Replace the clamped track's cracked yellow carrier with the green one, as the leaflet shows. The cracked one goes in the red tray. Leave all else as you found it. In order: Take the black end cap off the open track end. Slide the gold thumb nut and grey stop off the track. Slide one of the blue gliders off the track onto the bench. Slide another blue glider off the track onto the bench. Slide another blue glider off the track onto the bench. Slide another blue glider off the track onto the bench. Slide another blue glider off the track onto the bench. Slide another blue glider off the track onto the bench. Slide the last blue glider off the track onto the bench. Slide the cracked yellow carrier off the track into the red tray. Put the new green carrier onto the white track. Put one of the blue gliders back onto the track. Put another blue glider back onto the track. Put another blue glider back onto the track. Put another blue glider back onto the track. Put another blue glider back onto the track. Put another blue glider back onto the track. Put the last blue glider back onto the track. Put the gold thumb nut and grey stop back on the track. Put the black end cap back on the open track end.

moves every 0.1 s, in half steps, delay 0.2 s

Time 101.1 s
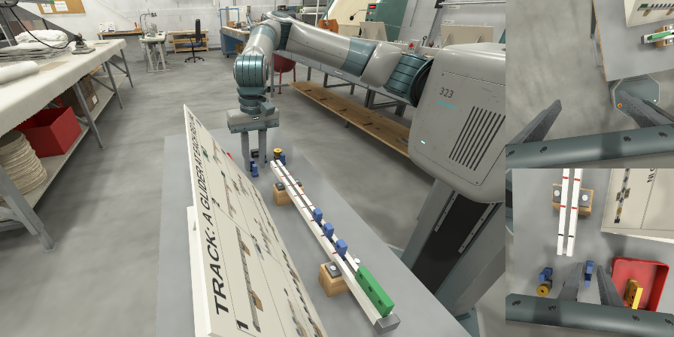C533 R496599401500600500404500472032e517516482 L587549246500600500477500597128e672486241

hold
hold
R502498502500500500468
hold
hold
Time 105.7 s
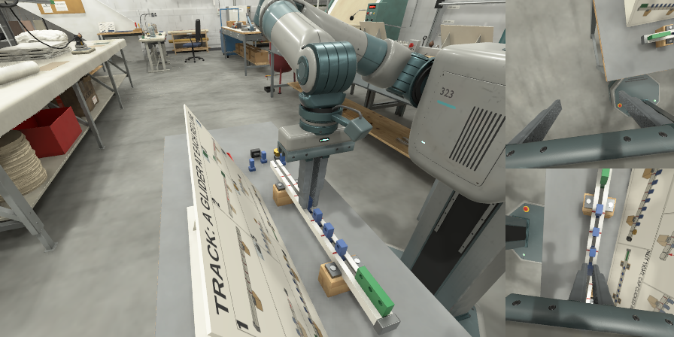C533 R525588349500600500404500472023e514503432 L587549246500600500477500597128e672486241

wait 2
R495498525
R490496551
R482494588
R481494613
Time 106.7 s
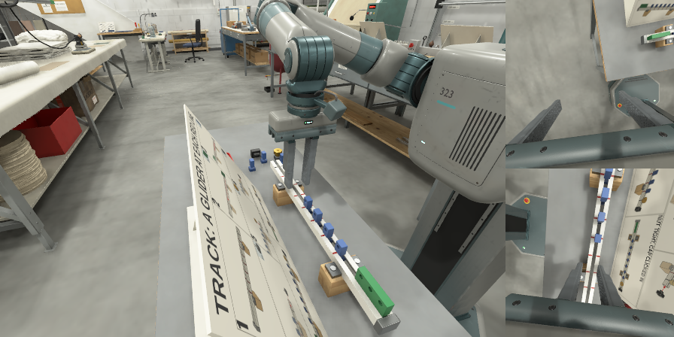C533 R521588369499600499404499472032e513504450 L587549247500600500477500597128e672486241

R493502637e532518633
R493504635e539524632
R493514633e543532629
R495522627e547538622
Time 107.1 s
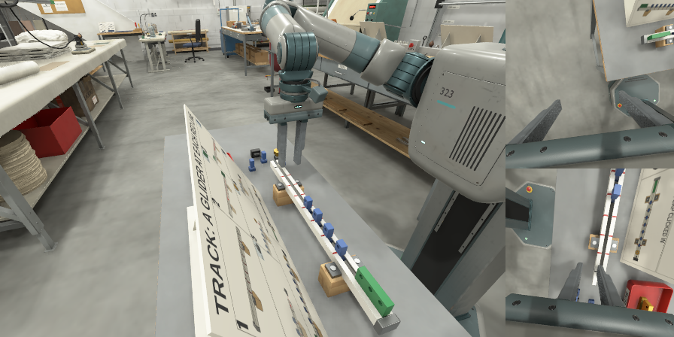C533 R519588391499600499404499472032e518505473 L587549246500600500477500597128e672486241

R496526609e541538600
R498520583e534532574
R500514551e520518543
hold
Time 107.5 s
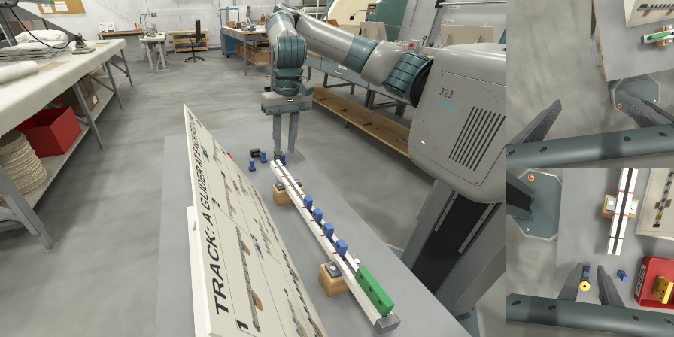C533 R518592413500600499404499472032e527513497 L587549247500600500477500597128e672486241

hold
hold
R502498500
hold
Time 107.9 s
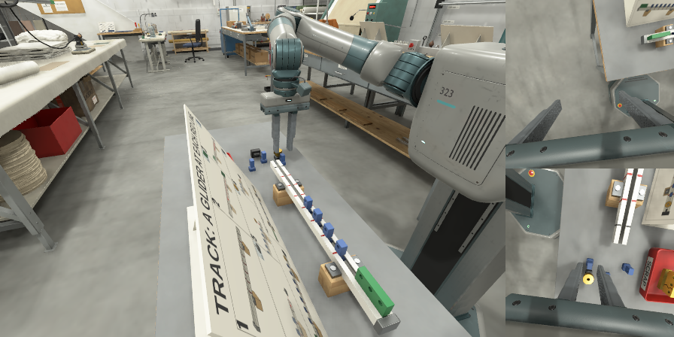C533 R518593416500600500404500472032e528514500 L587549246500600500477500597128e672486241

R502506500
R502522500
R502536500
R500542502
R500534502
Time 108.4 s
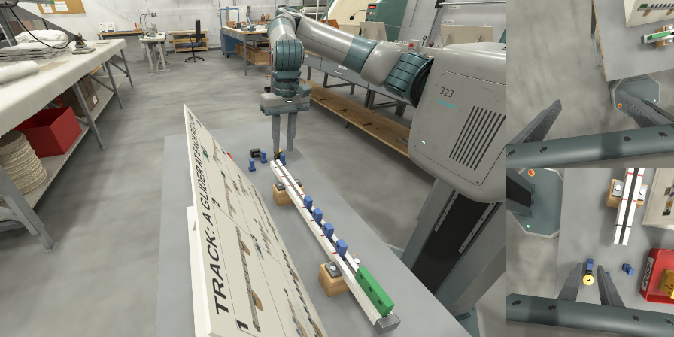C533 R518594416500600500404500472032e528514500 L587549247500600500477500597128e672486241

R502522502
hold
hold
hold
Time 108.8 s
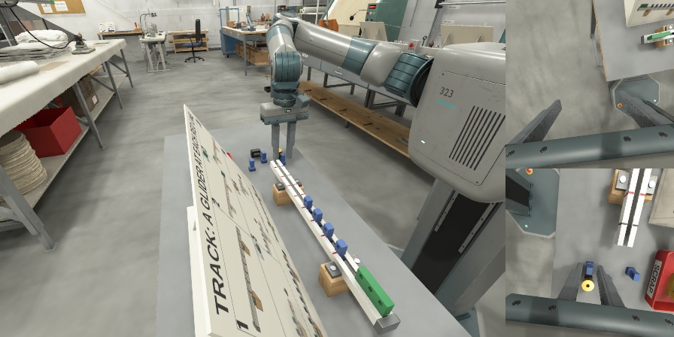C533 R518600416500600500404500472032e526518499 L587549247500600500477500597128e672486241

R500498500500500500468
hold
hold
hold
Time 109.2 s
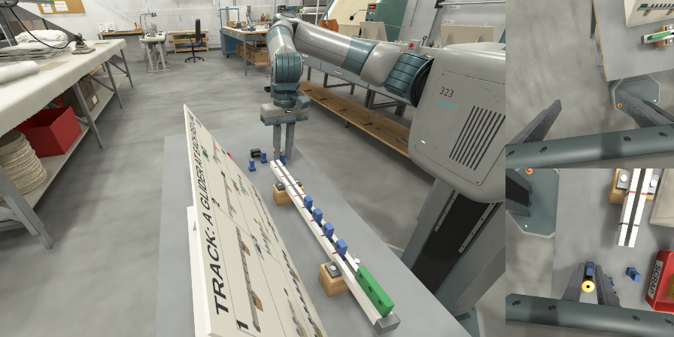C533 R518600416500600500404500472011e526518499 L587549247500600500477500597128e672486241

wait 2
R498476498
R492456488
R473438462
R458440436e474462436
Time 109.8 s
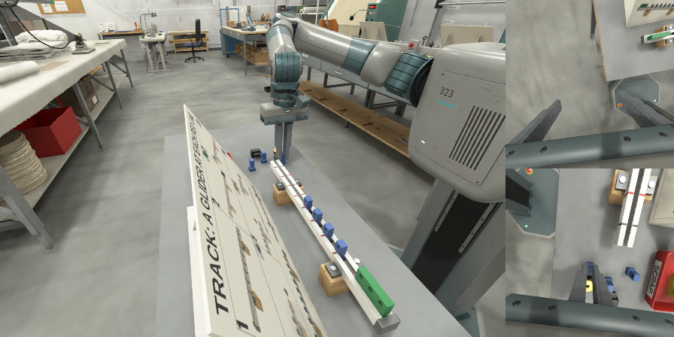C533 R518599416500600500404500472011e526518499 L587549247500600500477500597128e672486241

R454452423e467462420
R464466425e470470425
R483480443e479482445
R495490462e486492467
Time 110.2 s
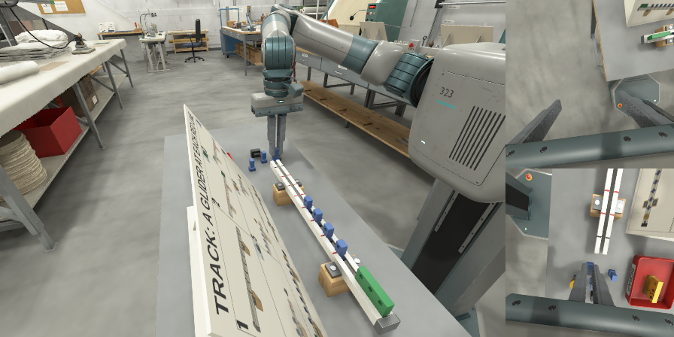C533 R511590406500600501404501472011e523512491 L587549246500600500477500597128e672486241

R505496476e490496478
R506498483e492498480
Re495498487
hold
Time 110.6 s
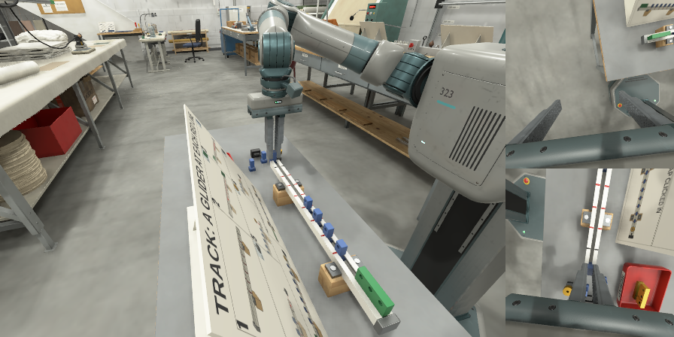C533 R510588399500600501404500472011e520509483 L587549246500600500477500597128e672486241

hold
R502498502498500500500
R502498502
hold
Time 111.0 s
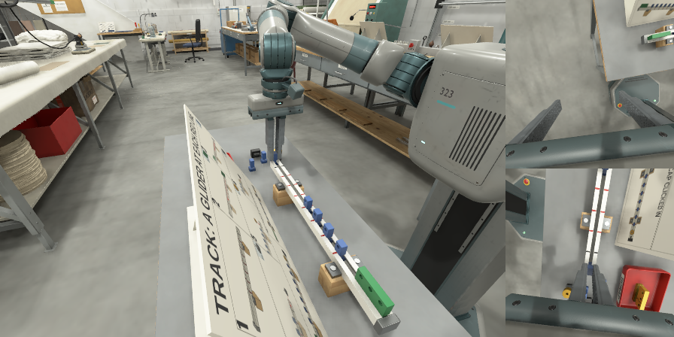C533 R510588397500600500404500472011e519509481 L587549246500600500477500597128e672486241

R506498491
R512498472
R519498445
R527498418
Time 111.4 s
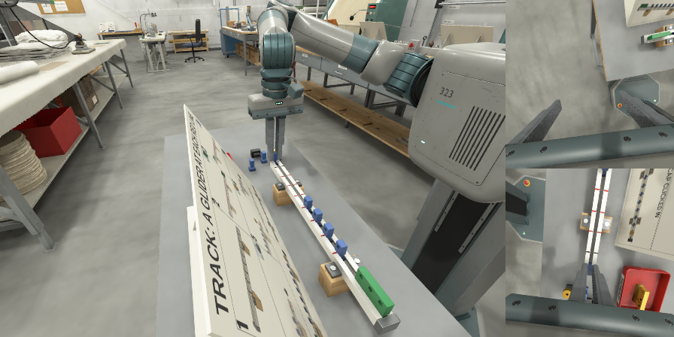C533 R510588397500600500404500472011e519509481 L587549247500600500477500597128e672486241

R533498397e475482393
R535498387e477480381
R535498385
R535498385
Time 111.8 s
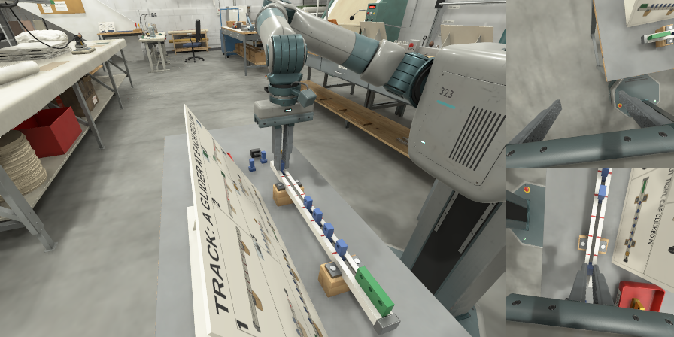C533 R515588383500600500404500472011e516507469 L587549246500600500477500597128e672486241

R533498397
R527498418
R519498447
R509498473
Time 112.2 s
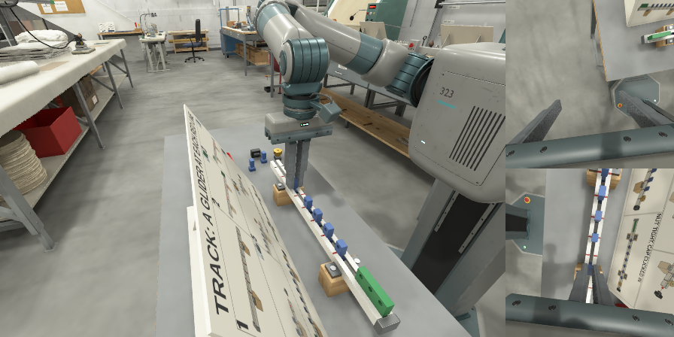C533 R520588364500600501404500472011e513504449 L587549246500600500477500597128e672486241

hold
hold
hold
hold
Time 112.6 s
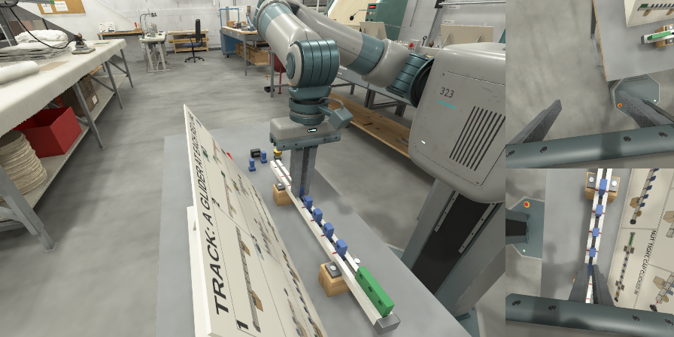C533 R522588358500600500404500472011e513504442 L587549246500600500477500597128e672486241

R502498502500500500521
hold
hold
hold
hold
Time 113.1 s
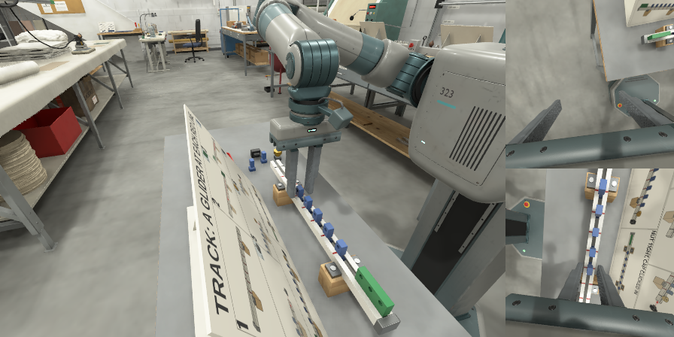C533 R522588358500600500404500472032e513504442 L587549246500600500477500597128e672486241

hold
R495498525
R483496552e503500547
R467494585e506502583
R454494607e510508604
R441496619e512516615
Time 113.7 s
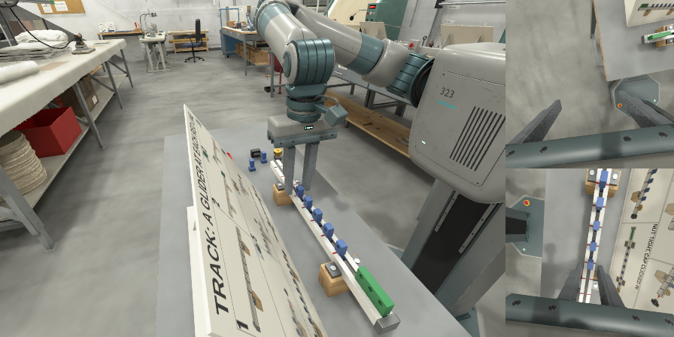C533 R520588363500600500404500472032e513504445 L587549246500600500477500597128e672486241

R435500620
R429500618
R430504616
R429512618
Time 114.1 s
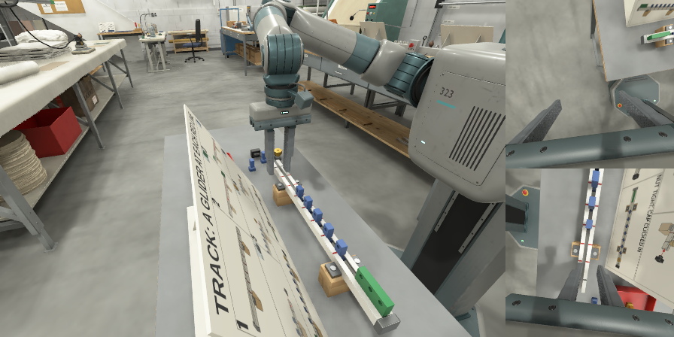C533 R508588384500600499404500472032e515508469 L587549247500600500477500597128e672486241

R436522614e525532589
R446526597
R458522575
R476514546
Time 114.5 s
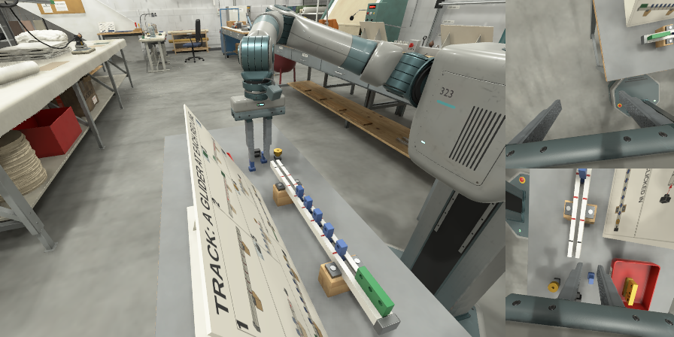C533 R498590401501600499404500472032e518512482 L587549246500600500477500597128e672486241

hold
hold
hold
hold
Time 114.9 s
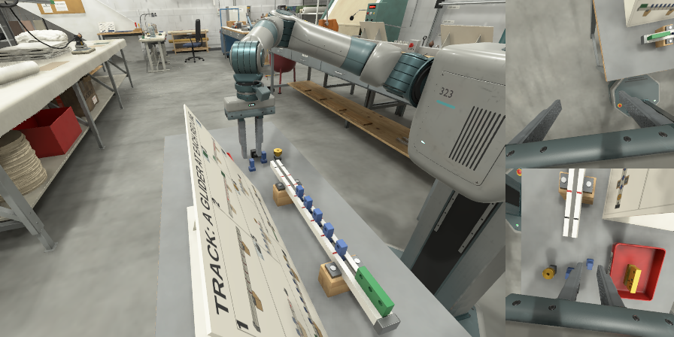C533 R494593409500600499404500472032e521515489 L587549247500600500477500597128e672486241

hold
R502514500
R502528500
R502542500
R500540502
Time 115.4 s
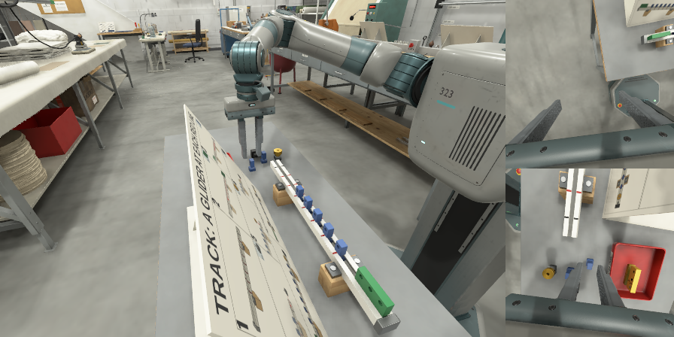C533 R494593409500600500404500472032e521515489 L587549246500600500477500597128e672486241

R502528502
R502514502
hold
hold
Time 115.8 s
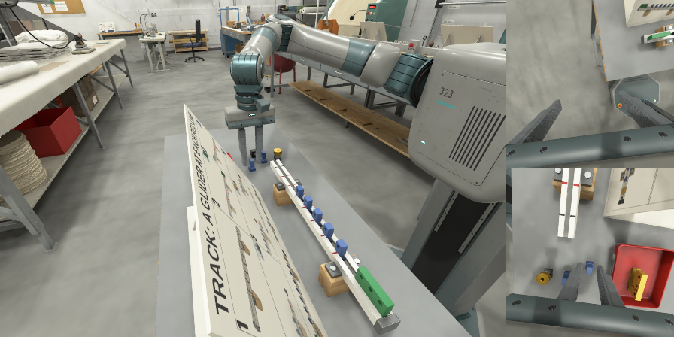C533 R494600409500600500404500472032e520519489 L587549246500600500477500597128e672486241

hold
R502498500500500500468
hold
hold
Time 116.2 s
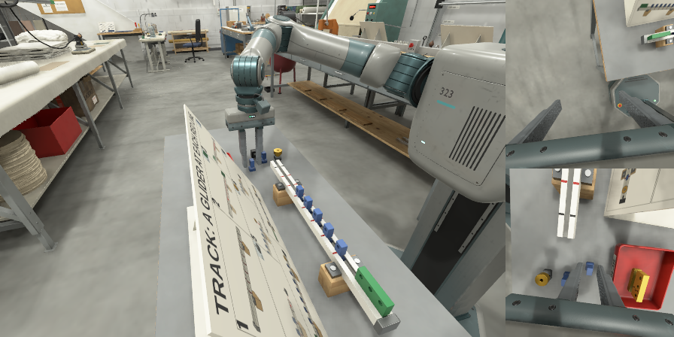C533 R494600409500600500404500472032e520519489 L587549246500600500477500597128e672486241

hold
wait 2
R506478499
R517456495e507470495
R546438485e508460489
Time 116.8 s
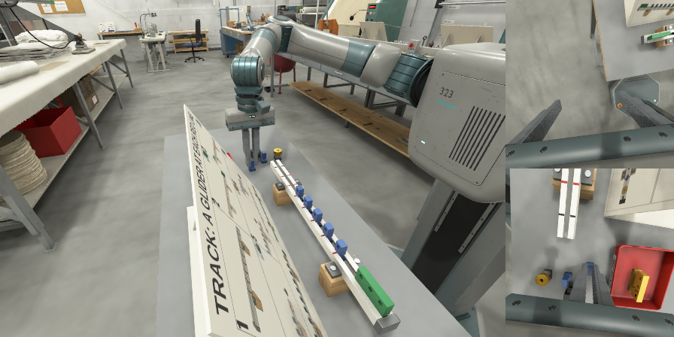C533 R494600409500600500404500472011e520519489 L587549246500600500477500597128e672486241

R573438472e507454483
R583450462502500500500
R573466460
R550482465
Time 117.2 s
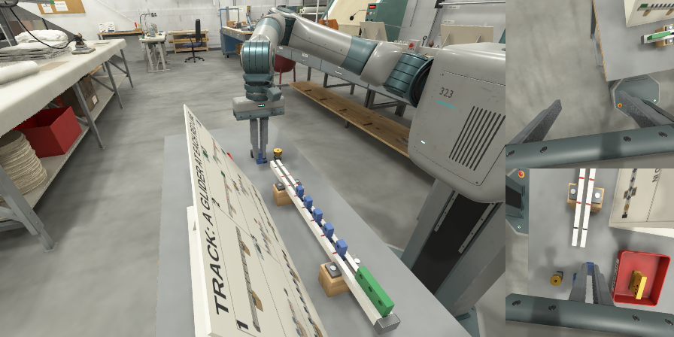C533 R502591405500600500404500472011e521514488 L587549247500600500477500597128e672486241

R528492473
R512496480
R507498483
hold
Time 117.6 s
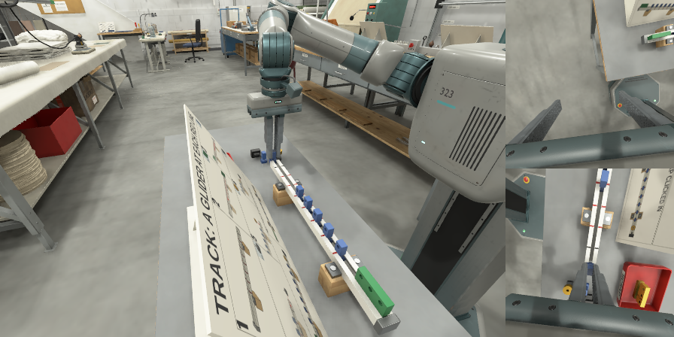C533 R510588399500600501404500472011e520509483 L587549246500600500477500597128e672486241

hold
R502498498
hold
hold
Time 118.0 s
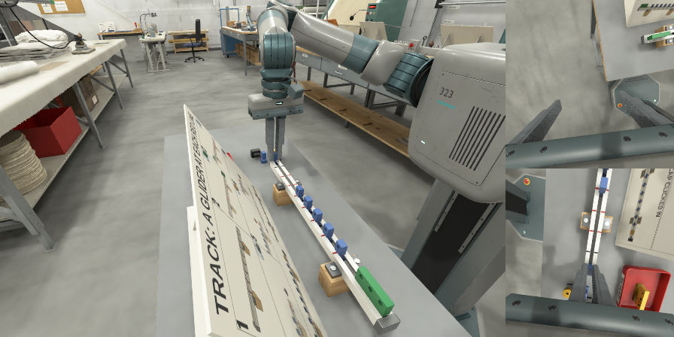C533 R510588397500600501404500472011e519509481 L587549246500600500477500597128e672486241

hold
R507498483
R514498460
R525498427
R530498404e475480403
R534498391e475480389
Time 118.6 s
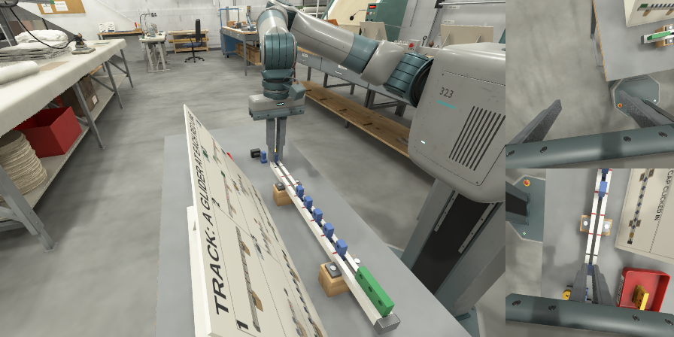C533 R511588395500600500404500472011e518509478 L587549247500600500477500597128e672486241

R535498389e480482386
R531498406e486490405
R524498429
R514498460
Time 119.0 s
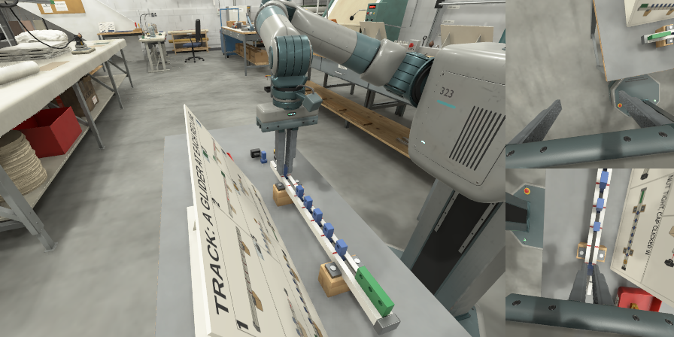C533 R516588378500600501404500472011e514505461 L587549246500600500477500597128e672486241

hold
hold
hold
hold
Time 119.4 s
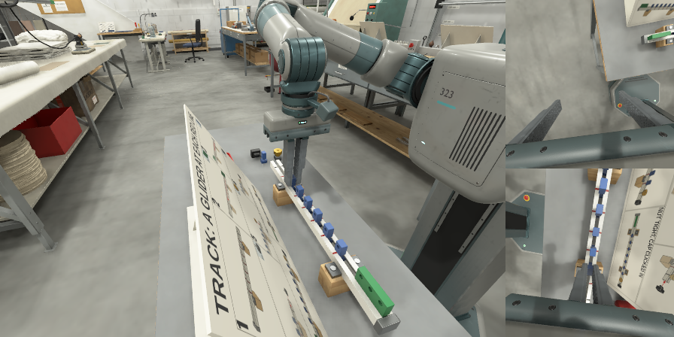C533 R519588368500600501404500472011e513504451 L587549246500600500477500597128e672486241

R502498502500500500521
hold
hold
hold
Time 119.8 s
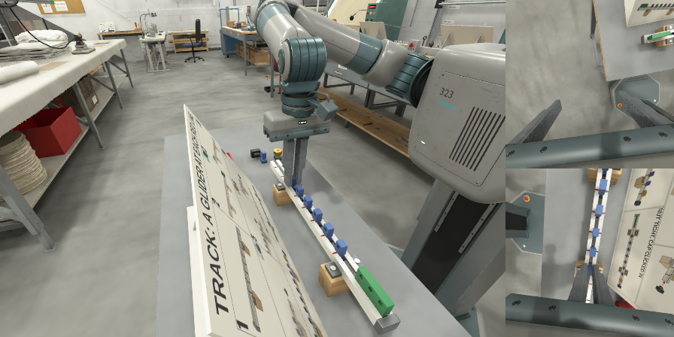C533 R519588368500600500404500472026e513504451 L587549246500600500477500597128e672486241

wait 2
R495498524
R488496549
R477494583
R470494606e517510606
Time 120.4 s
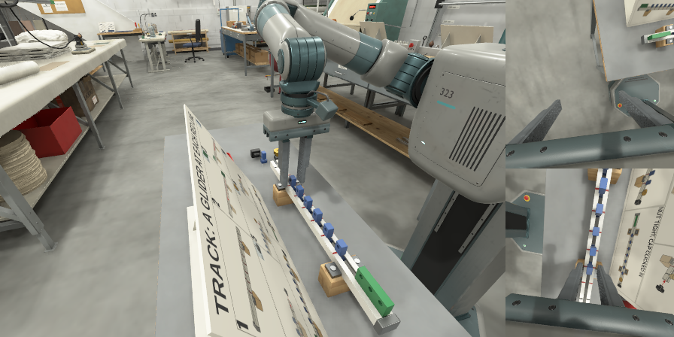C533 R518588369500600501404500472032e513504452 L587549246500600500477500597128e672486241

R467498622e523516619
R464500625e530516622
R464506625
R465512623500500500500
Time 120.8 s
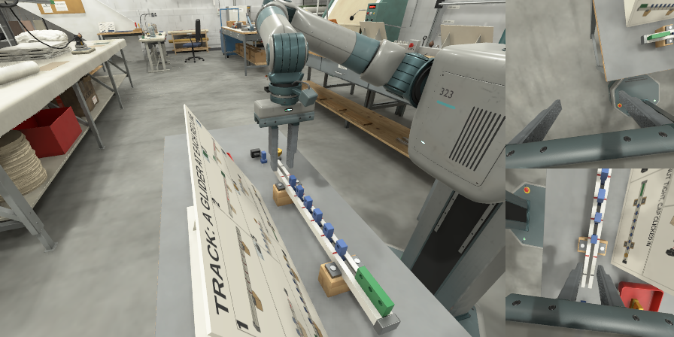C533 R513588387500600500404500472032e516506468 L587549247500600500477500597128e672486241

R467520624
R468522620
R471520602e538530583
R478516579
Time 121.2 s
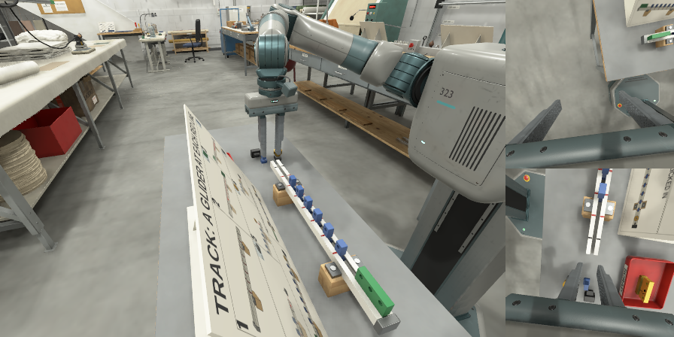C533 R507590407500600500404500472032e522511488 L587549246500600500477500597128e672486241

R488508549
hold
hold
hold
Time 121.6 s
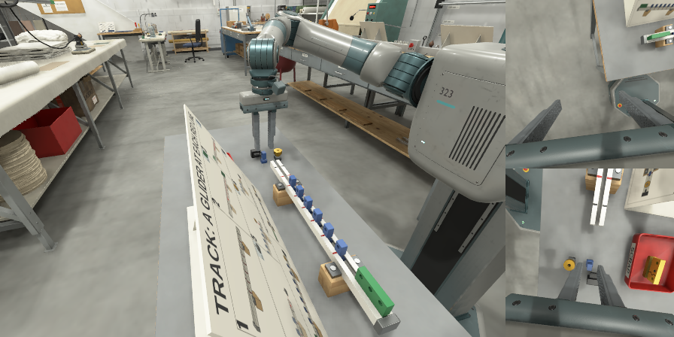C533 R504593420500600500404500472032e528516501 L587549247500600500477500597128e672486241

hold
R502514500
R502530500
R502542500
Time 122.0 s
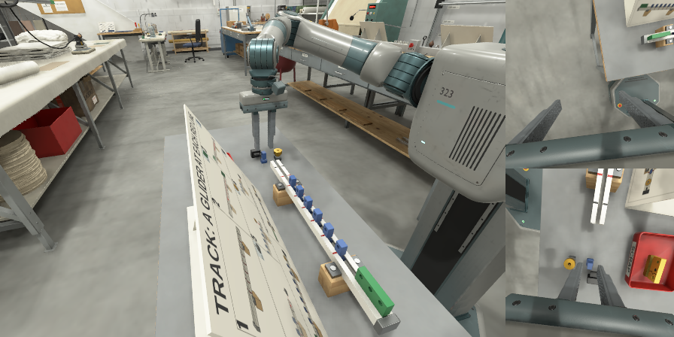C533 R503593420500600500404500472032e528516501 L587549246500600500477500597128e672486241

R500542500
R500528500
hold
R502504502
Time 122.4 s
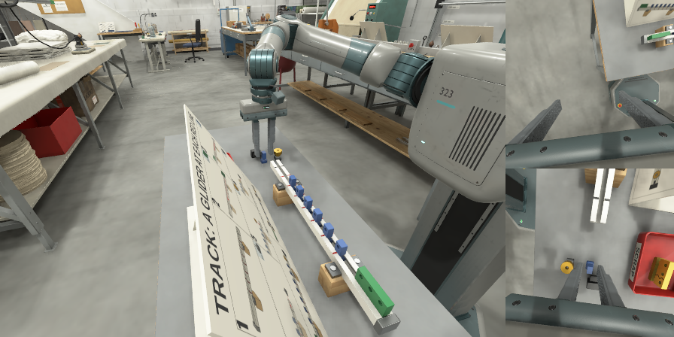C533 R503599420500600500404500472032e527519501 L587549247500600500477500597128e672486241

hold
hold
R502498500
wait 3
R502498500500500500468
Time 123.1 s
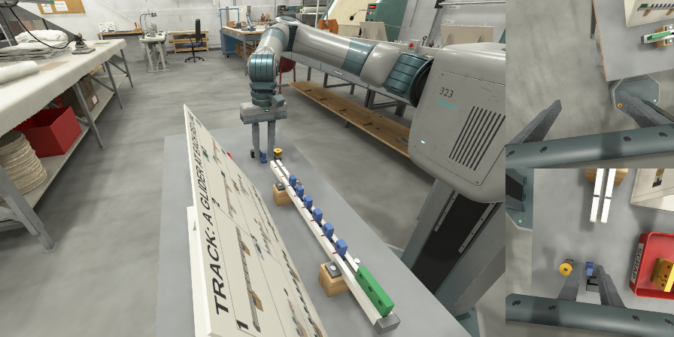C533 R503600420500600500404500472032e527520501 L587549247500600500477500597128e672486241

hold
hold
hold
hold
hold
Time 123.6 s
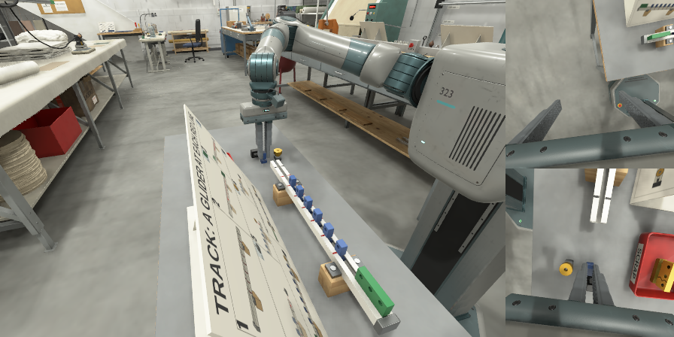C533 R503600420500600500404500472011e526520501 L587549247500600500477500597128e672486241

R504474493
R508452481
R519436447e485454454
R529442416e472448427
R532454400e465452411
R529468408e468464416
